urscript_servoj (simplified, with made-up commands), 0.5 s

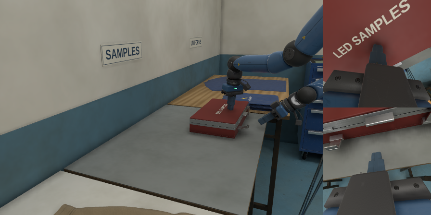R joints -42 -26 97 -51 -42 73, 370 -108 38, 77 -1 -64, -1 -100 0, 0. L joints -37 32 52 1 -79 -8, 523 -124 87, 8 -7 -99, -71 -70 0, 0. Torso joints 798. Base. Camera 287 1129 457, 43 -86 -28, -90 -44 -3
right: servoj([-0.7368, -0.4533, 1.6892, -0.8959, -0.7326, 1.2812])
right: rq_move(255)
left: servoj([-0.6473, 0.5629, 0.9150, 0.0126, -1.3759, -0.1461])
left: rq_move(255)
set_torso([0.798])
set_base([0.000, 0.000, 0.0000])

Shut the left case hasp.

right: servoj([-0.9572, -0.2908, 1.5627, -0.9121, -0.9176, 1.4147])
left: servoj([-0.6459, 0.5693, 0.8758, 0.0148, -1.3368, -0.1482])
set_base([0.000, 0.000, -0.0002])
